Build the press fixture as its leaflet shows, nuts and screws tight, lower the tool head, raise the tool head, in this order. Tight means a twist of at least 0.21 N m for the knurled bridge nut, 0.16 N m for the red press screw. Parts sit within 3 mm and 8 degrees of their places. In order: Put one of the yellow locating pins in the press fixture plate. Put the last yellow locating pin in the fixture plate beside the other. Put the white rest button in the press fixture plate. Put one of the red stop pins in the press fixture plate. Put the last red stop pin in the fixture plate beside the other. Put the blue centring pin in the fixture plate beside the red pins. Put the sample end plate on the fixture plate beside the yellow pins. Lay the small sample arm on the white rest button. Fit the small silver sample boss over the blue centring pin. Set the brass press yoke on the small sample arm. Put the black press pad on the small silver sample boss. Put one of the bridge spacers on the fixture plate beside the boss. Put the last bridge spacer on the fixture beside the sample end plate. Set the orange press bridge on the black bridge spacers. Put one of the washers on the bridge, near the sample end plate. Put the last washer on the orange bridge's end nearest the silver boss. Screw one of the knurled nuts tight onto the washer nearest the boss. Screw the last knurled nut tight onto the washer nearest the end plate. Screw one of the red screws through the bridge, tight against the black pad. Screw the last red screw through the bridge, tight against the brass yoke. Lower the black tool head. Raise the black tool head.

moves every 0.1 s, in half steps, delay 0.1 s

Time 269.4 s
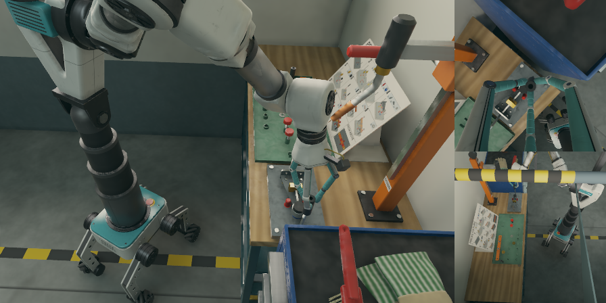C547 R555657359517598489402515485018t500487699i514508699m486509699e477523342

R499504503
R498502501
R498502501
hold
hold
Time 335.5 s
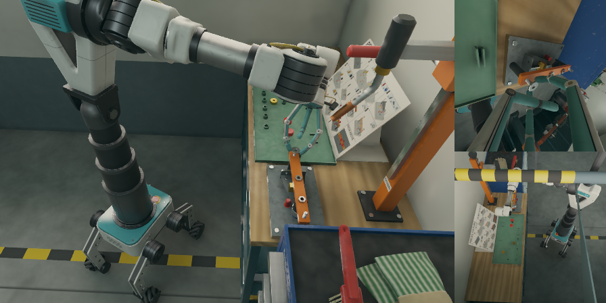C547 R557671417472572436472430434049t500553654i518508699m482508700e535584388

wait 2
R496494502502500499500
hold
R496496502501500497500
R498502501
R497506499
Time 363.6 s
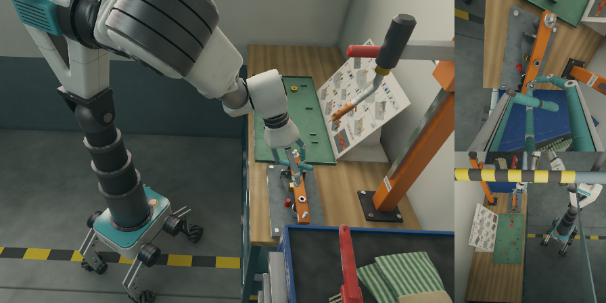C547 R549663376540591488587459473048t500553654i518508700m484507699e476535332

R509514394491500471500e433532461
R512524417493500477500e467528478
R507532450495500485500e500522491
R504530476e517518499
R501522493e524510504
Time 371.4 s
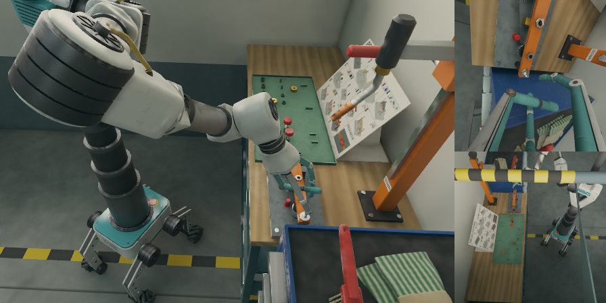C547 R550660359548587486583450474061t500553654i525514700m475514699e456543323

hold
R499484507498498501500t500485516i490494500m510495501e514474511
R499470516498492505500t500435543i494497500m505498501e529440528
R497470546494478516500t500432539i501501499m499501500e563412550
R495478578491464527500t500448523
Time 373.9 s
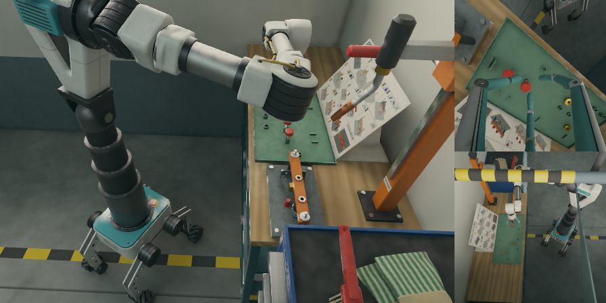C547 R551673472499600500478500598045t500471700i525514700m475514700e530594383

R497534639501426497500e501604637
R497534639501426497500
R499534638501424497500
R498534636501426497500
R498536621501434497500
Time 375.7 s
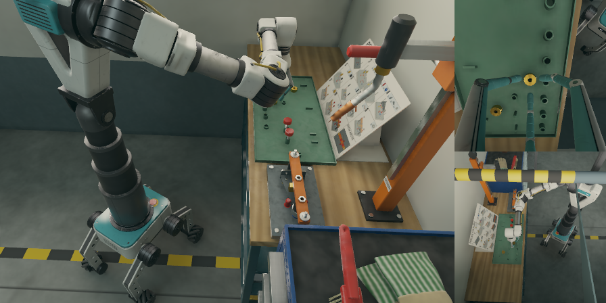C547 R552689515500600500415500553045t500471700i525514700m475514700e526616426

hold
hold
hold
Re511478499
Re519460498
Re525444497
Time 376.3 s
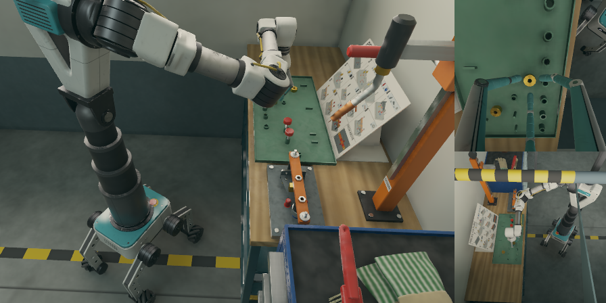C547 R551689515500600500415500553045t500471700i525514700m475514700e527613425

Re524442500
Re522442500
Re521442503
Re519444507
Re516448506
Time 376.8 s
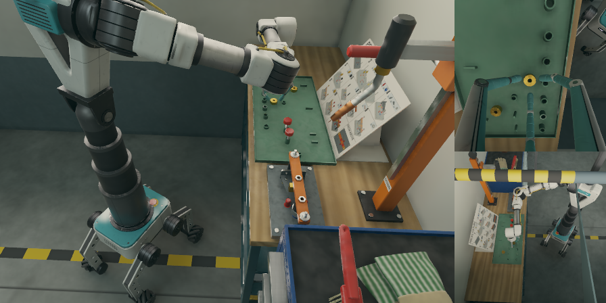C547 R551689515500600500415500552045t500471700i525514700m475514700e532601426

hold
hold
hold
hold
R498496496
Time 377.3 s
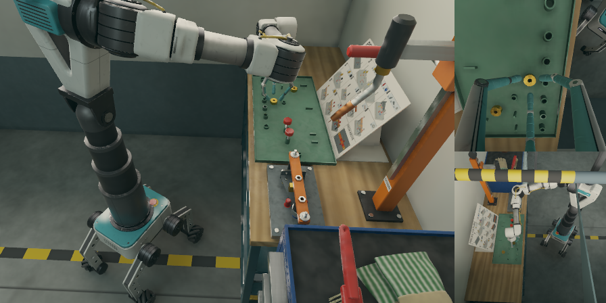C547 R551689515500600500415500553045t500471700i525514700m475514700e533597426

R499484494
R500474491499500498500
R498484492
R499504494
R498512496
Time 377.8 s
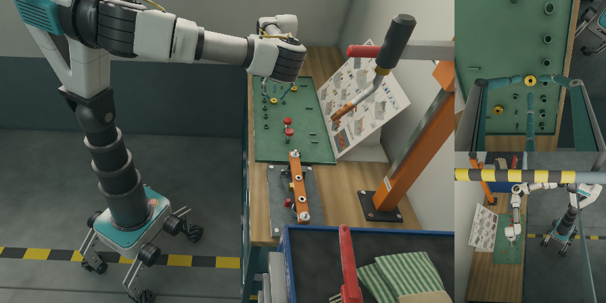C547 R552687513500600500415500553045t500471700i525514700m475514700e534596425

hold
hold
hold
hold
R496512502
R496524502502500499500
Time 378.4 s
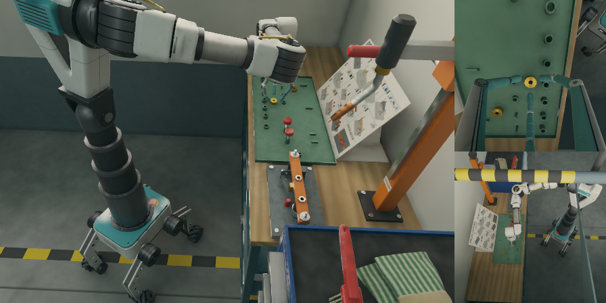C547 R552689513500600500415500553045t500471700i525514700m475514700e534597425

R496532502
R498528501
R497518499
hold
hold
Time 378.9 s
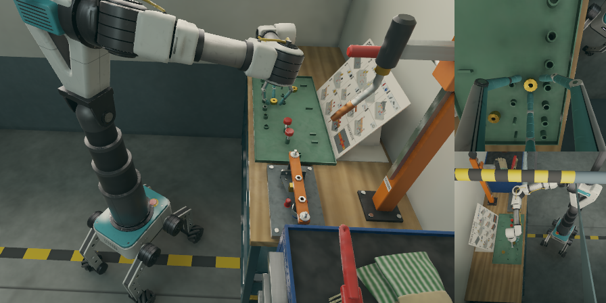C547 R552694514500600500415500553045t500471700i525514700m475514700e533599425

hold
hold
Rt500506500i495497500m505497500
hold
Rt500506500i495497500m505497500
Rt500506500i495497500m505497500
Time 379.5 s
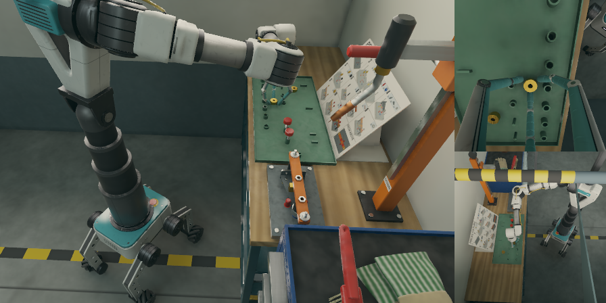C547 R552695514500600500415500553034t500477700i520511700m480512700e533599425

Rt500506500i495497500m505497500
Rt500506500i495497500m501499500
Rt500506498i492496497m508495497
Rt500517493i479488491m523487491
Rt500522491i473484487m529483487
hold
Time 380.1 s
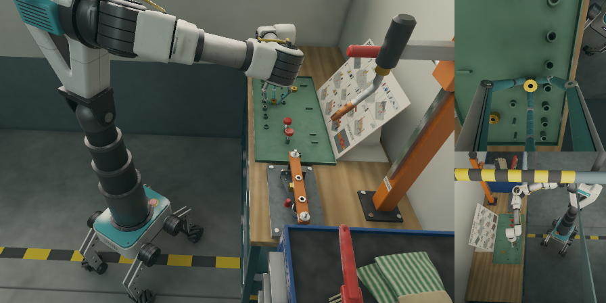C547 R552695513500600500415500553025t500483699i516510699m482511700e533599425

Rt500520493
hold
R498486501
R497468499
R496448486
R495434461500496500500e513464454
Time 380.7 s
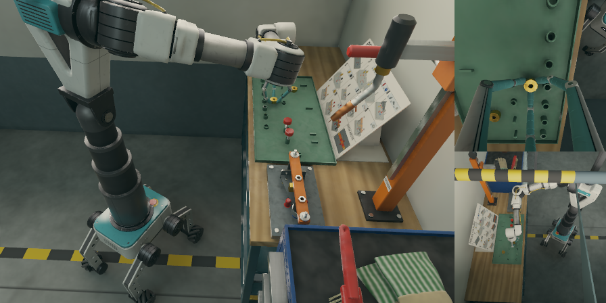C547 R552691513500600500415500553025t500483699i516510699m483511699e533598424

R492434426500494500500t500521493i472483488m530482487
R488444395499490498500t500524491i468481485m533480484
R484458373499488498500t500527490i465480483m536478482
R483464362499486498500t500528489i463479481m538477481
R484466359499486498500
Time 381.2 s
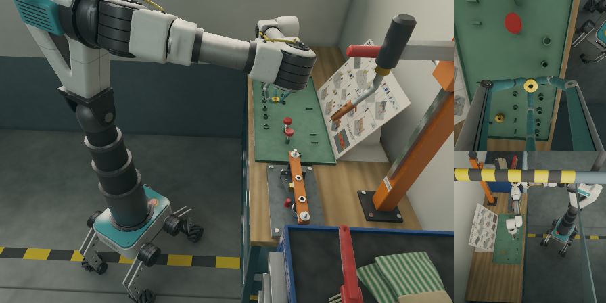C547 R550681493502600501412502547025t500483699i516510699m483510699e535589403

R484466359499486498500
R484468359499486498500
R483468357499486498500
R483468357498488496500
R483468357496488497500
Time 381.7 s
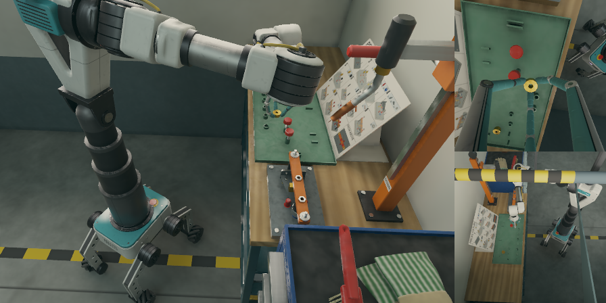C547 R547675464504600501408504538025t500483698i516510699m483511699e529577375

R484466359496486497500
R484468359497486499500e430430385
R484468359499486498500
R484470359499488498500
R483474357499486498500
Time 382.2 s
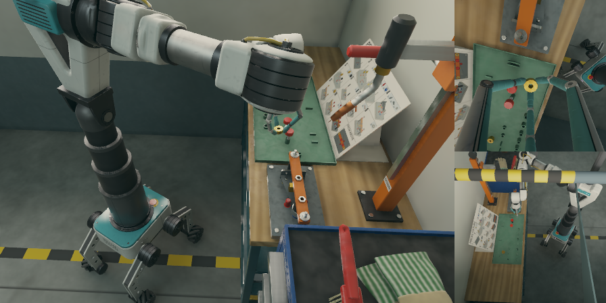C547 R545669434506600500404506529024t500483698i516510699m483511699e514563352

R485476357497486499500t500527489i463478481m539478480
R487480356498486501500
R491484356498488501500e398438434
R491488356498488501500e397444441
R494488357497486499500e401456450
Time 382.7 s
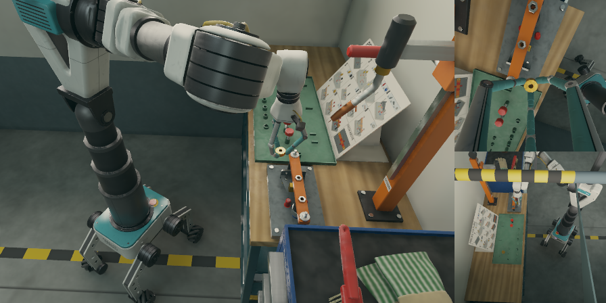C547 R543666404506600500402506519024t500484698i516510699m483511699e493549336

R494488357497486499500
R497490358499486498500
R508492359500488500500
R528492363498488501500e449486482
R548494378498488501500
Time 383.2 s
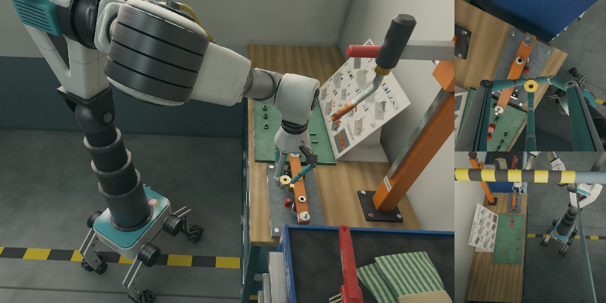C547 R544664375507600501401507510024t500484698i516510699m483511699e476541329

R558496395497488499500
R556498422497490504500t500526490i462479480m538476480
R541502452499494512500
R525502477500496513500
R510504493
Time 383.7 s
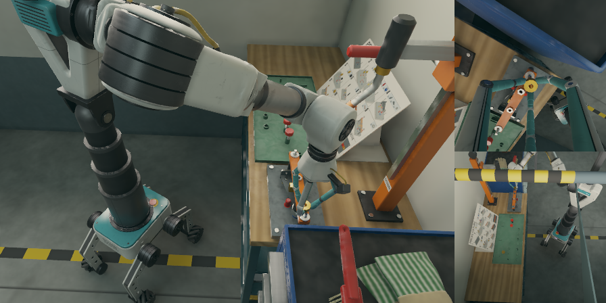C547 R554665359502600501400502504024t500483698i516510699m483511699e478543330

R502502499
hold
R496500502
hold
hold
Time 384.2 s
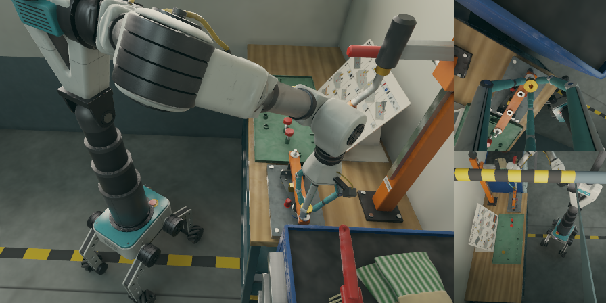C547 R554665359500600501400500503024t500483698i516510699m483511699e479543330

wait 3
R500498504
hold
hold
Rt500526491m539478480
hold
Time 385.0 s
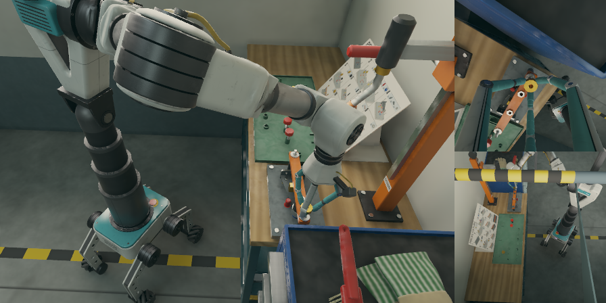C547 R554666359500600500400500503024t500483698i516510699m483511699e480543330

hold
R500498500500500504500
R504500498501500506500
R504502498
R502504499
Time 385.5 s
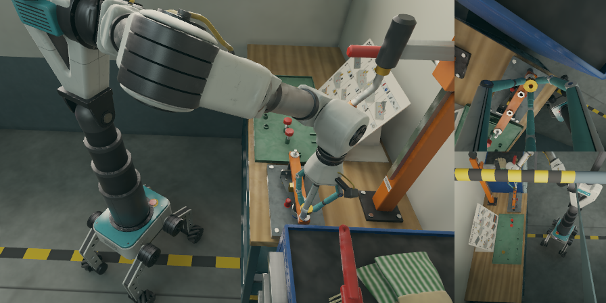C547 R555666359498600501400498503024t500483699i516510699m483511699e481544331

R498508501
R498510501
R499514503
R499516503
hold
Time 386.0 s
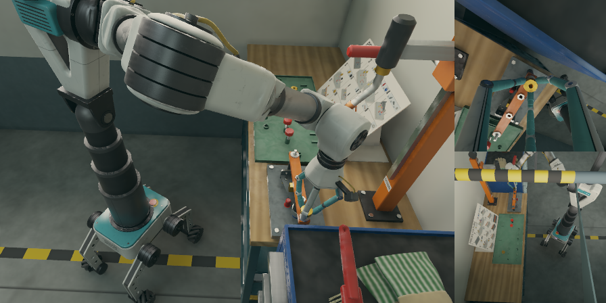C547 R555669358497600501400497503024t500483699i516510699m483511699e483545331

hold
hold
hold
R498498501498522501500
R498498501498548501500
R498498501497586499500e512502506
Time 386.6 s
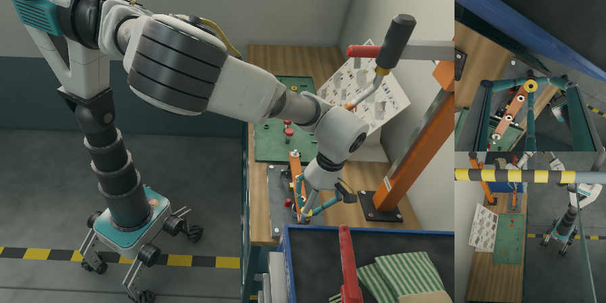C547 R555670358497600501400497509024t500483699i516509699m483511699e483545332

R496496502496618500500i461481480m538477480
R496496502496638500500
R496496502496648500500e514490511
R496496502496650500500
R496496502497652499500
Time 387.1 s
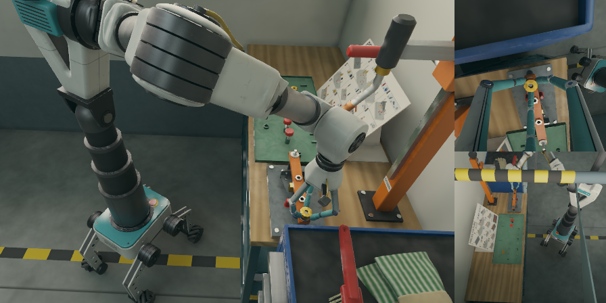C547 R554670358498600500442498582024t500483699i517509699m484511699e484542333

R496496502497652499500e514492511
R496496502497652499500
R497496504496652500500m537476480
R497496504496652502500
R497496504498652501500
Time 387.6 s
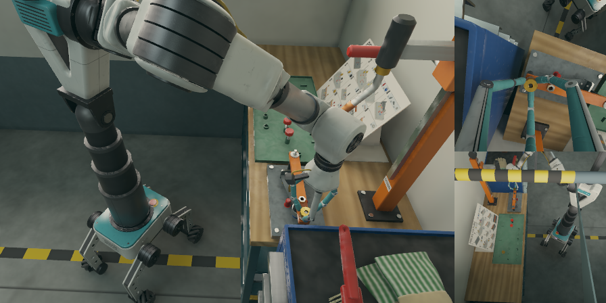C547 R554670358498600500545501589024t500483699i516509699m484511699e486538336

R497496504497652499500e518490516
R497496504497650499500
R497496504497650499500
R499496503497652499500
R499496503497652499500
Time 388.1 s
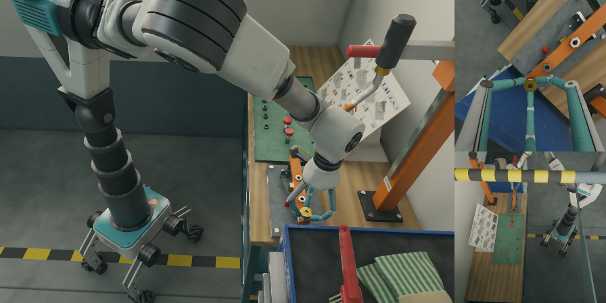C547 R554670359499600500600501503024t500482699i516509699m483510699e489533340

R499496503497652499500
R499496503497652499500e525488524
R499496503499652498500
R499496503499652498500
R501496502499650498500
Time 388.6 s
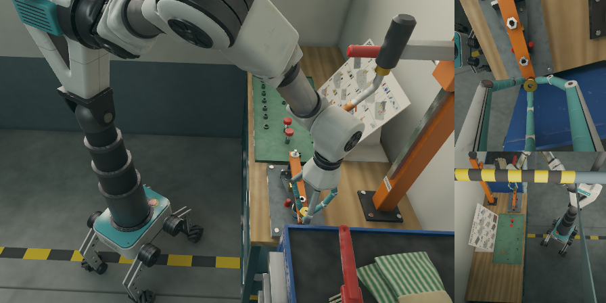C547 R554670359499600500550500413024t500482699i516509699m483510699e493528345

R501496502500650500500
R501496502500650500500
R500496500499644498500
R498496501499604498500
R499496503500558500500
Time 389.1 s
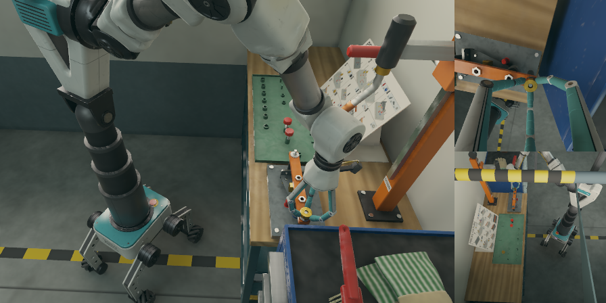C547 R555670359500600500450500413024t500483699i516510699m483510699e498523354

R499496503500522500500
hold
hold
hold
R499496503500496500500t500513496i479490492m520488492
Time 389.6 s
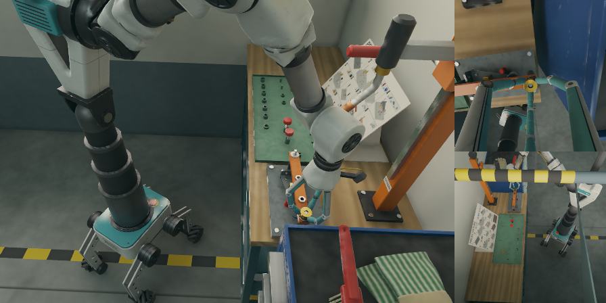C547 R555670359500600500436500423024t500483699i516510699m483510699e499522355

R499496503500490500500t500499500i500500501m500500501
R499496503500470500500i501500500m499500500
R498496501500444500500t500498500i501500500m499500500
R496498502500410500500t500498500i501500499m500500499
R496498502500382500500t500497500i502500499m499501499
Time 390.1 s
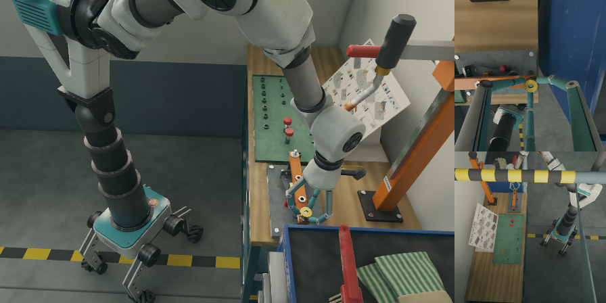C547 R555670359500600500453500412030t500481699i518512700m479511700e497524352

R496498500500364500500t500494500i505502499m497504499
R497498499500356500500t500494500i505502500m496503500
R497498499500352500500
R498498501500352500500m500500501e482540462
R496498502500352500500
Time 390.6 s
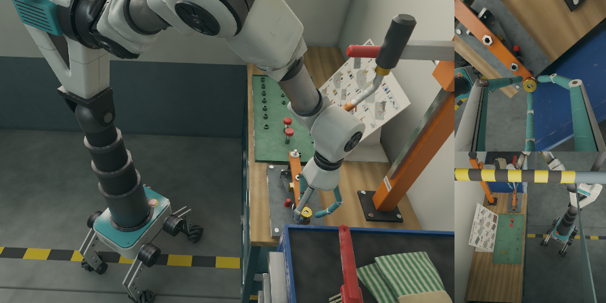C547 R555670359500600500547500412042t500474699i523514699m476514699e492529345

R496498502500352500500m501499500
R496498502500352500500
R496498502500352500500
R498498501500352500500
R499498503501352502500e492534477
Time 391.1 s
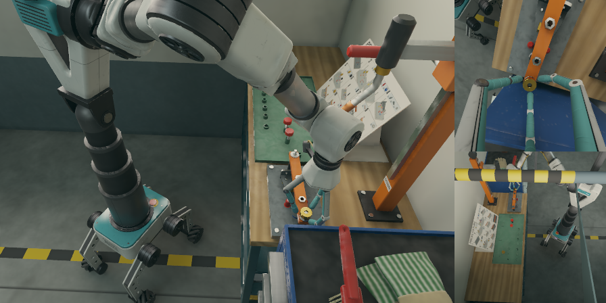C547 R555670359500600500600500497041t500473699i523514699m477514699e488534339

R498498501501352502500
R498498501500352500500
R498498501500352500500
R497498504500352500500
R496498502500352500500e495528485
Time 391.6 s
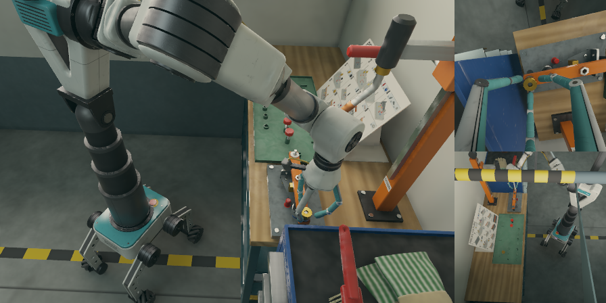C547 R555670359500600500552500585041t500473699i523514699m477514699e486538336

R496498502500352500500
R498496501500352500500
R498496501500352500500
R499496503500352500500
R498498501500352500500e498524490
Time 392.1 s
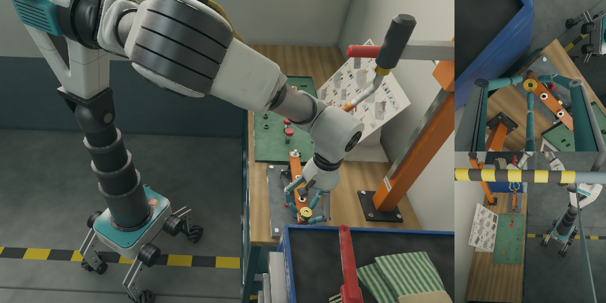C547 R554670359500600500451500587041t500473699i523514699m477514699e484541333

R498498501500352500500
R496498502500352500500
R498498501500352500500
R499498503500358500500e501520493
R498498501500398500500
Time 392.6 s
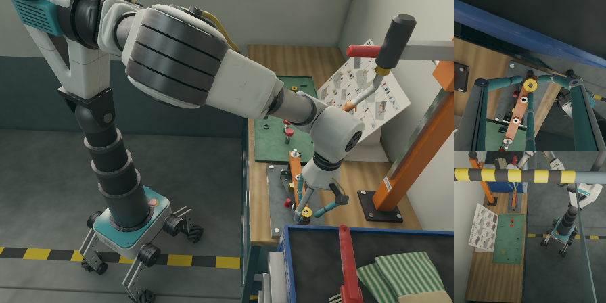C547 R554670359500600500400500501041t500473699i523514699m477514699e483544331

R498498501500444500500
hold
hold
hold
hold
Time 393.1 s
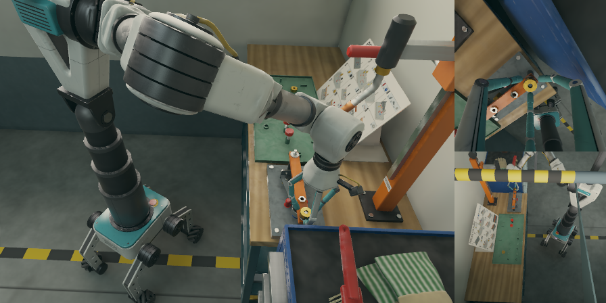C547 R554670358500600500406500467041t500473699i523514699m477514699e482545331

R497496504t500504500i497498500m504498500
R497496504500502500500
R497496504500504500500m504498500
R498498501500506500500t500504500i497498500m504497500
R498498501500510500500m504497500
R498498501500522500500t500504500i497498500m504497500
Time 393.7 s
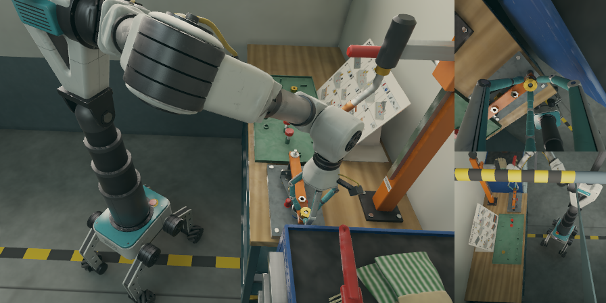C547 R554670359500600500405500469030t500479699i519511699m482511700e482545331

R499498503500560500500t500499501i497498501m500500499
R499498503500602500500t500499500i501501500
R499498503500632500500t500511497i487494496m514491495e512498507
R499498503500646500500t500520493i476487490m526484490
R498498501500650500500t500524491i469483487m531481487
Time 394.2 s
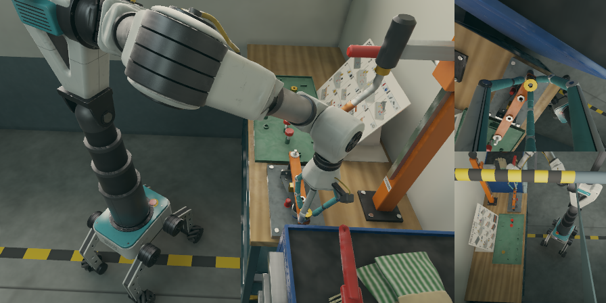C547 R554670359500600500403499526027t500481699i518510699m484511699e483543332

R498498501498652501500t500520493i473486489m525483489e513494509
R498496501498652501500
R496496502498652501500t500520493i470486488m526481489
R496496502500652500500t500523491i467484485m529479486
R496496502499652498500t500520493i470487488m526481488e514492511
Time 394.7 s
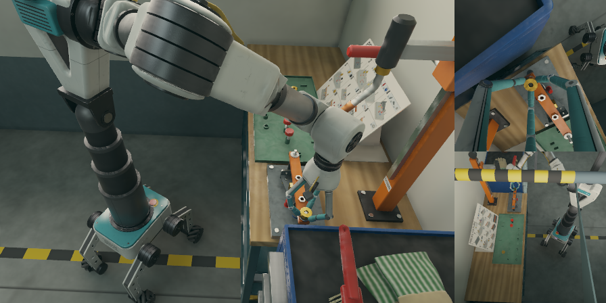C547 R555670358499600500477500597025t500482698i518509699m485511699e485540334

R497496504500652500500t500519493i473488489m524483489
R499496503500652500500
R499498503500652500500
R499496503500652500500e521492517
R499496503500652500500t500521493i471487488m526482488
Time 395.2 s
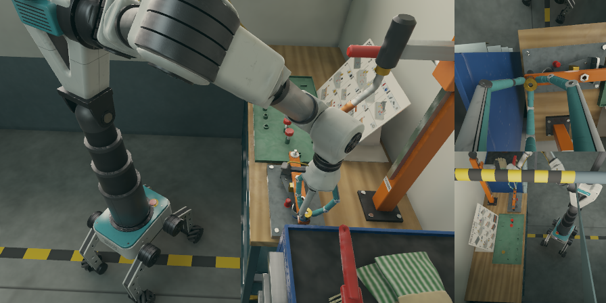C547 R554670358500600500575500566025t500481698i518509699m485510699e487536337

R499496503500652500500t500524491i468485486m530480486
R499496503500650500500t500520493i473488489m525483489
R500496504500650500500t500523492i470486487m528481487e523490520
R500496504500652500500t500526491i466484485m532479485
R501496502500652500500t500528489i463482483m536477482
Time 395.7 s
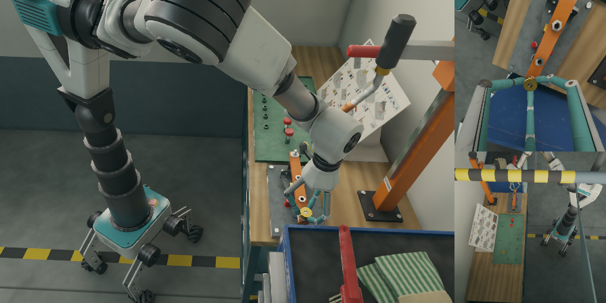C547 R554670358500600500594500465025t500481698i517509699m484509699e490532341

R501496502500652500500
R501496502500652500500m536477481
R501496502500652500500i464482483e527488529
R501496502500652500500
R501496502500652500500
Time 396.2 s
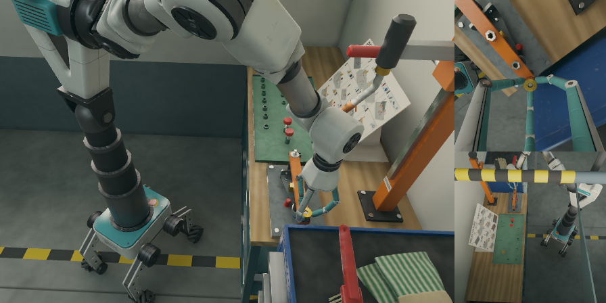C547 R554671359500600500514501401025t500482698i517509699m484509699e494527348

R501496502500644500500
R501496502500604500500
hold
R500496500499522498500
hold
